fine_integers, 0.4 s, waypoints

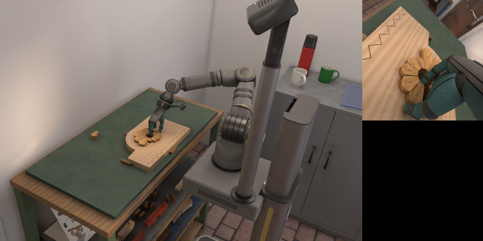R 413 6 56, -1 0 -100, 26 96 0, 25, tips 13 13 105, 12 64 106, 5 37 57. Base. Camera -276 1124 948, 38 -76 -53, -87 -49 7
41279,554,5558,-4157,-31065,7,2474,1284,1335,10473,1242,6430,10568,540,3708,5689,0,0,0

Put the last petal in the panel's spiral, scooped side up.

41725,861,7540,-4030,-31179,-12,3134,1283,935,10473,1237,6930,10548,540,3708,6089,-1,1,-1
